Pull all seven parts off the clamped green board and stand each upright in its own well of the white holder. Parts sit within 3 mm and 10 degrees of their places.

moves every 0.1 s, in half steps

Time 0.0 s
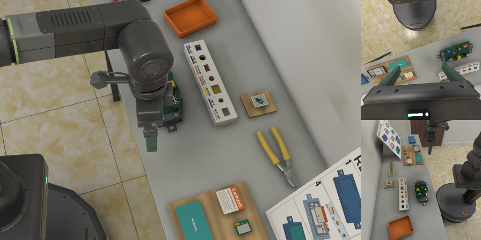C560 R494712374500600500490500599110e408625357

hold
R499500503500502500500
R499502507500506500500
R499506516500512500500
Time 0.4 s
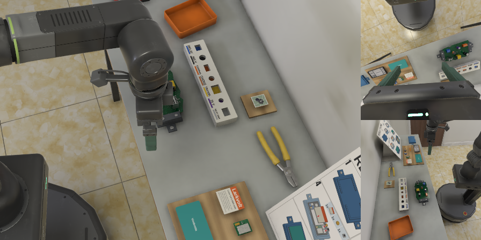C560 R494713375500600500493500600110e408625358

R499508525500518500500
R500512536500524500500
R501516542500530500500
R500522547500534500500
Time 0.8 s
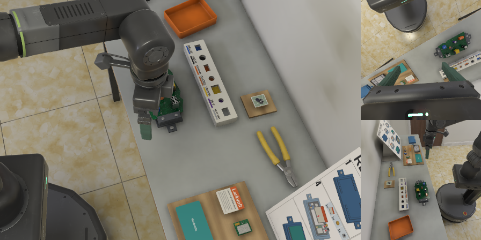C560 R495716383500600499513501599110e411626360

R501524548502536499460
R500526547502536499460
R500528545500536500460
R500530545500536500500
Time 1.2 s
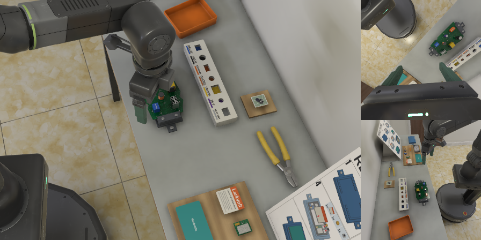C560 R495722394500600499540501591087e415626364

R501532542502536499460
R499534538502536499460
R501536538502536499460
R500538536500536500460
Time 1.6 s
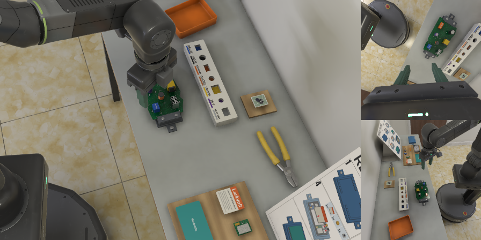C560 R495730403500600500564500577047e420628369

R501540533500536500467
R500542531502536499500
R499542530502536499500
R499544525500536500500
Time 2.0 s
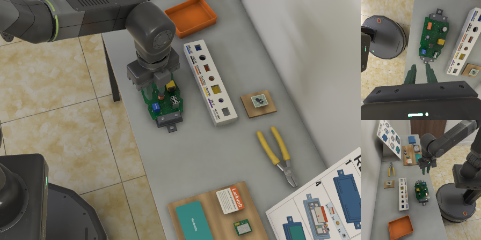C560 R495740410500600500583500556025e425630374

R500546522500536500500
R501540520502532499500
R499534516502526499500
R498526510500518500500
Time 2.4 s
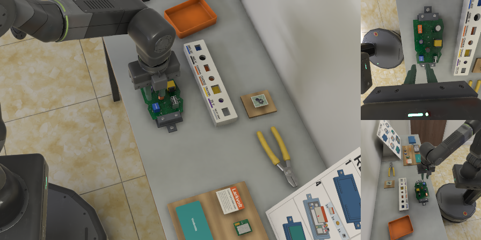C560 R495749414500600500593500536025e430633380

R498516505500512500500
R498506501
R499500498502502499500
hold
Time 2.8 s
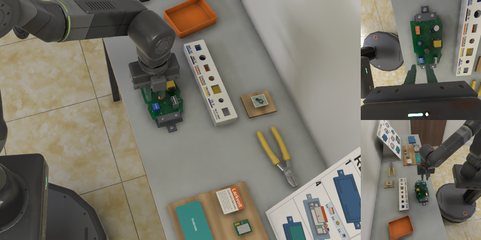C560 R495750415500600500595500532025e431633381

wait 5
R496498497
hold
R499498498
hold
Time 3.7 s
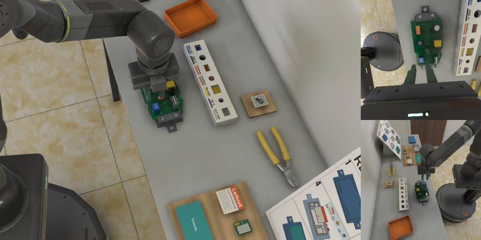C560 R495750414500600500595500532025e431633381

R499500498
R499506498
R499516498
R499530498
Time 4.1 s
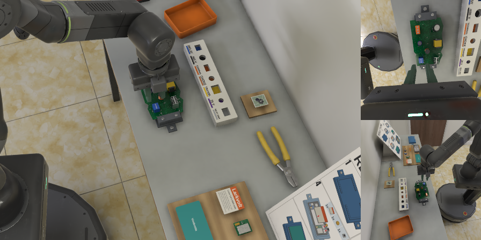C560 R495752414500600500595500532025e431634382

R500540500500502500500
R500544500
R500544500
R499532498
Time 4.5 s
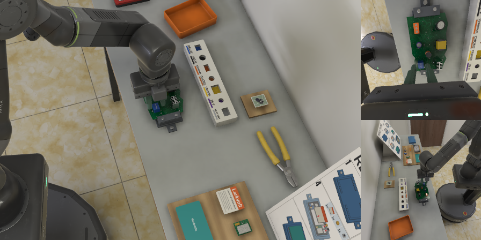C560 R495761415500600500595500531025e436637386

R499520498
hold
hold
R499498498500500500476
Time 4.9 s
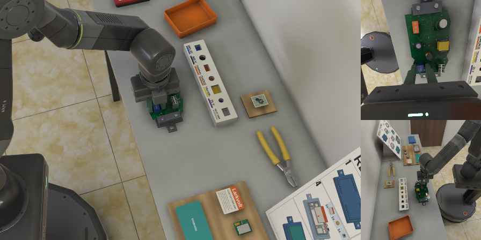C560 R495764415500600500595500531025e438638387

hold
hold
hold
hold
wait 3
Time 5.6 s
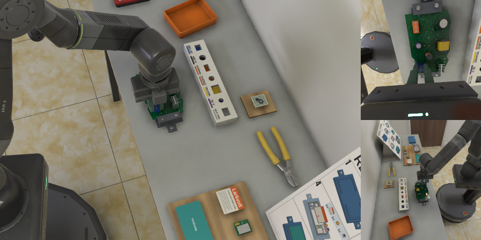C560 R495764415500600500595500531014e438638387

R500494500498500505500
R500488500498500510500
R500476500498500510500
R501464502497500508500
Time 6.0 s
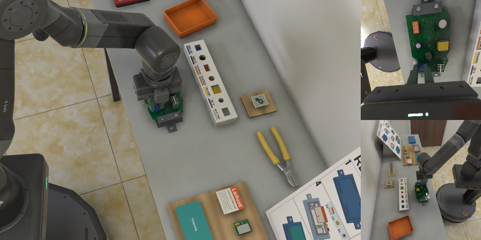C560 R495762415495600498595505531014e439638387

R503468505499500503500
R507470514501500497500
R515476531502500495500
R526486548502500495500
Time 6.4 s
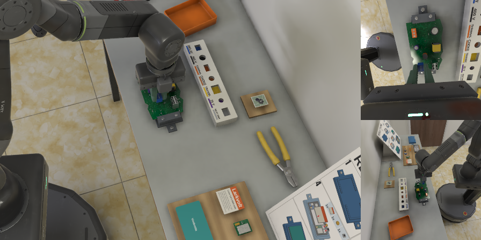C560 R497756419495600498595505531015e437637387

R535494563
R540498574501498497500
R542500577
R542502577
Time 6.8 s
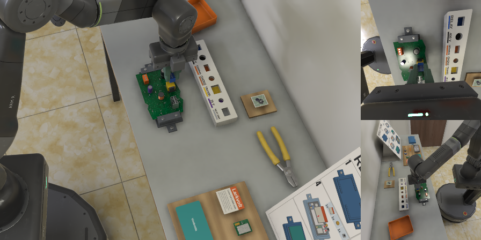C560 R506755435497600499595503532014e443644396

R542506577
R542508577
R542512577
R540514574
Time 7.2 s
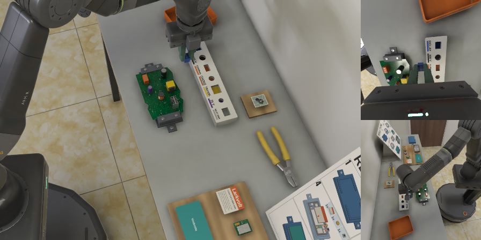C560 R516757452497600499595503532014e450654407

R536512565
R530508552
R520504537
R511502522
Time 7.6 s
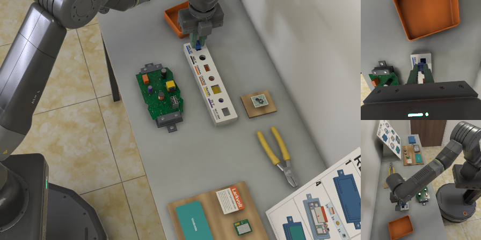C560 R523760465497600499595503532014e455664415

R504500507
R501498502
R499498498
hold
hold
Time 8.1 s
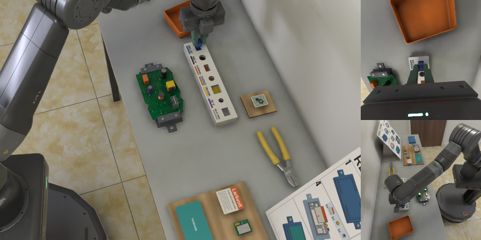C560 R523760466497600499595503532014e456665416

R498502496
R498508496
R498512496
R499514498
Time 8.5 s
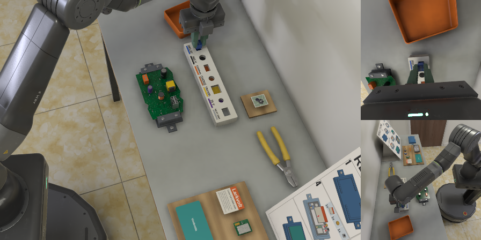C560 R523762466497600499595503532014e456666416

R499512498501500497500
R499510498
R497506499
R497506499
